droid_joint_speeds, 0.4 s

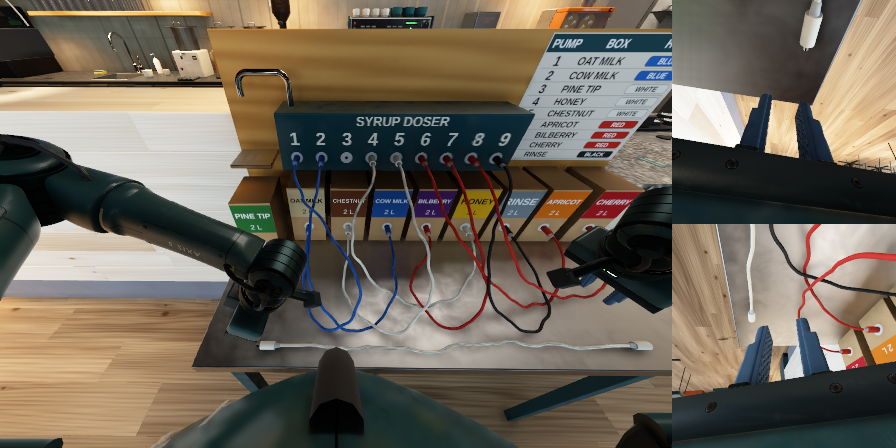R joints 117 93 -116 135 -118 103 -72, 328 -450 966, 17 -47 -86, 94 35 -1, 26. L joints 98 27 -114 129 -96 99 5, 309 176 885, 7 49 -87, -99 12 -1, 26. Torso joints 367. Base. Head 0 41. Camera 113 0 1303, 75 0 -66, 0 -100 0

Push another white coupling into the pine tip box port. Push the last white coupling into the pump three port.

[-0.11, 0.47, -0.01, -0.45, -0.30, -0.25, -0.39, 0.76, -0.16, -0.25, 0.02, -0.18, 0.07, -0.01, 0.33, 0.77, -0.001, 0.000, 0.000, 0.000, 0.00, 0.00]
